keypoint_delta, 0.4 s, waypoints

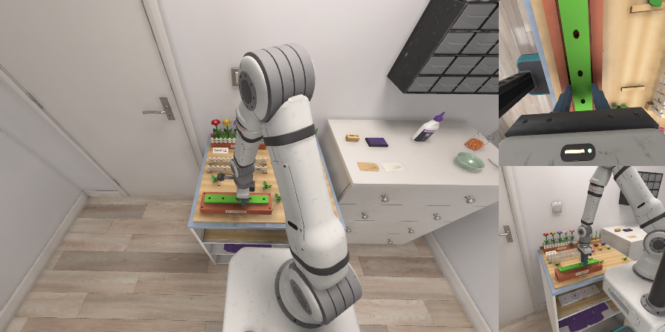R -23 711 398, 0 100 0, 2 0 100, 37. Base. Head 2 51. Camera 793, 0 78 63, 100 0 0

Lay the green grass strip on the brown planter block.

R494510500501500503500500494 B500500500 E499500
